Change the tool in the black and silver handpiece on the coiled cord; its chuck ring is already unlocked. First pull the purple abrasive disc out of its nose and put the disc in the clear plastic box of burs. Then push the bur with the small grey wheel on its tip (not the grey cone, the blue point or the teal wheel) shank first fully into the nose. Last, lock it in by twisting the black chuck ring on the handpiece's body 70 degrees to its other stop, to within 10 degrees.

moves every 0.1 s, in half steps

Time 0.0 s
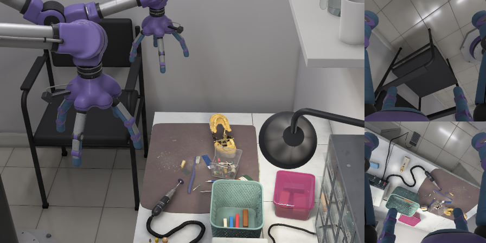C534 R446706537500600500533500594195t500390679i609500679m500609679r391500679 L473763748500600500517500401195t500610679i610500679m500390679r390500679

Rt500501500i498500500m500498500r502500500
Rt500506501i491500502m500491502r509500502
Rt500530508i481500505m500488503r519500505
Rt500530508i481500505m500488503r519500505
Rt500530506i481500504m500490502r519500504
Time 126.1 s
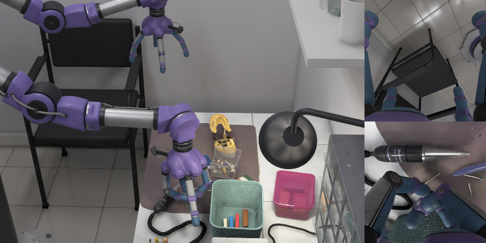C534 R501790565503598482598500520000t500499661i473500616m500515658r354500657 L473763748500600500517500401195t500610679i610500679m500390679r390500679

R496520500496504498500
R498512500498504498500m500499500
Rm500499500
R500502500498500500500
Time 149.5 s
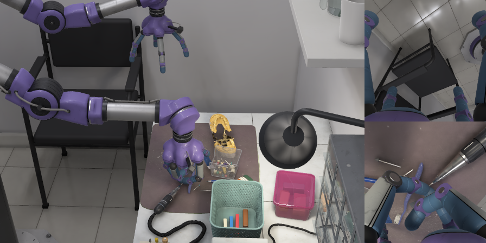C534 R499792588500600501415500552000t500497663i474500613m500509664r354500657 L473763748500600500517500401195t500610679i610500679m500390679r390500679

hold
hold
Rt500501500m500501500
hold
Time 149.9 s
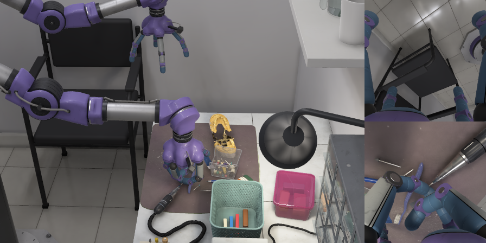C534 R499792588500600501415500552000t500496664i474500613m500509664r354500657 L473763748500600500517500401195t500610679i610500679m500390679r390500679

hold
Rm500501500
hold
Rm500501501
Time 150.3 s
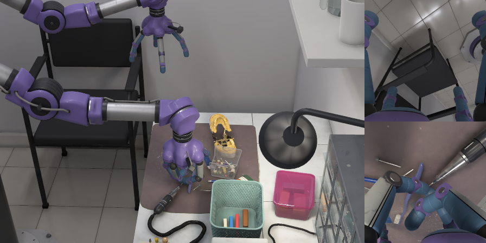C534 R499792588500600501415500552000t500497664i474500613m500512665r354500657 L473763748500600500517500401195t500610679i610500679m500390679r390500679

Rt500500499m500502501
Rt500500499m500502501
Rm500502501
Rm500502501
hold
Rm500502501
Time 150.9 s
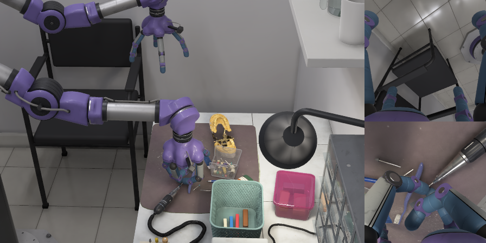C534 R499792588500600501415500552000t500496664i474500613m500515667r354500657 L473763748500600500517500401195t500610679i610500679m500390679r390500679

hold
R502498500m500502501
R502496498
R502490498m500502501
R502486498
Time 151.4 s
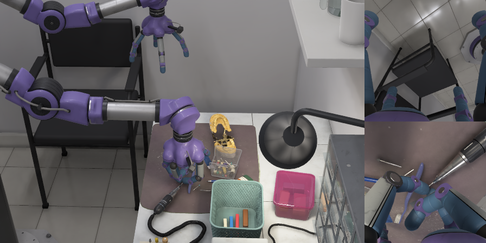C534 R499791588500600501415500552001t500496664i474500613m500517668r354500657 L473763748500600500517500401195t500610679i610500679m500390679r390500679

R500480500m500502501
R500478500
R500484500m500502501
hold
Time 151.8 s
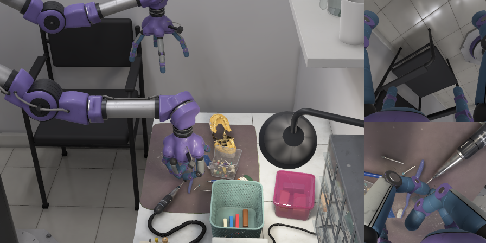C534 R499787588501600501415500552003t500497663i474500613m500519669r354500657 L473763748500600500517500401195t500610679i610500679m500390679r390500679

Rm500502501
hold
R500498500m500511506
R498492498
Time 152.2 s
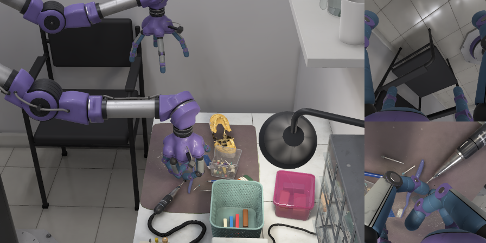C534 R499787588500600501415500552006t500496664i474500613m500522671r354500657 L473763748500600500517500401195t500610679i610500679m500390679r390500679

R498482496m500509505
R495470493500502500500m500506504
R492458487502506500500m500505504
R485456474502516500500
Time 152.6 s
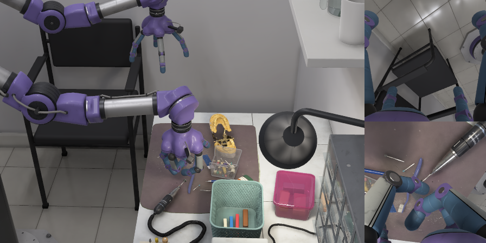C534 R498781587501600501416500554017t500497663i474500613m500533678r354500657 L473763748500600500517500401195t500610679i610500679m500390679r390500679

R478460462500526502500
R470466451500540502500
R465472442500550502500
R463478442500550502500
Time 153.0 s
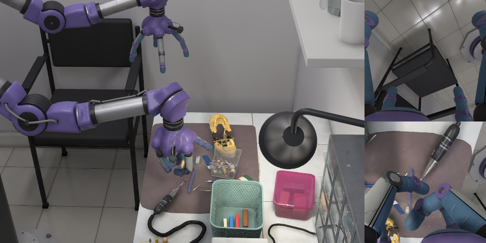C534 R492773576502600501433500575019t500496664i474500613m500535679r354500657 L473763748500600500517500401195t500610679i610500679m500390679r390500679

R466480448500546504500
R474482463498534504500
R483488474498522502500
R491496489
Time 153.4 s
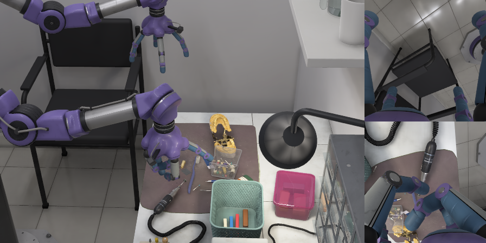C534 R487769568501600500455500589019t500497663i474500613m500535679r354500657 L473763748500600500517500401195t500610679i610500679m500390679r390500679

R496500496500504502500
R500498500
R502498500500500500500
R500500500i500500501
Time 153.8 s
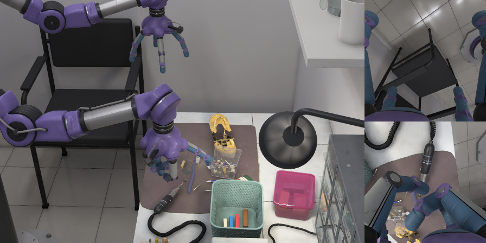C534 R486769567500600500457500590019t500496664i474500613m500535679r354500657 L473763748500600500517500401195t500610679i610500679m500390679r390500679

Rt500487509i508500521m500511503r505500504
Rt500456520i544500558m500535506r516500512
Rt500419519i592500568m500559503r528500518
Rt500420508i612500545m500562497r530500517
